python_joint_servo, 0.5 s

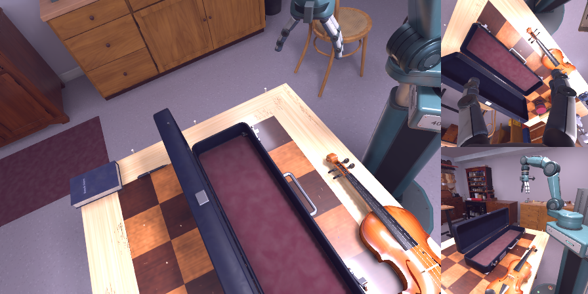R joints 89 -32 5 73 0 102 -147, 207 -368 1303, 0 0 -100, 0 100 0, 106, tips 0 -63 122, 10 62 123, -10 62 123. Torso joints 799. Camera 722 -297 1694, -48 -34 -81, -35 92 -18
arm.servo_j([1.554, -0.554, 0.089, 1.267, 0.001, 1.786, -2.570])
arm.gripper.move(0.106)
arm.move_thumb(0.000, -0.063, 0.122)
arm.move_index(0.010, 0.062, 0.123)
arm.move_middle(-0.010, 0.062, 0.123)
torso.move(0.799)

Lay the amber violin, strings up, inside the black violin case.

arm.servo_j([1.551, -0.552, 0.086, 1.270, 0.001, 1.786, -2.570])
torso.move(0.746)
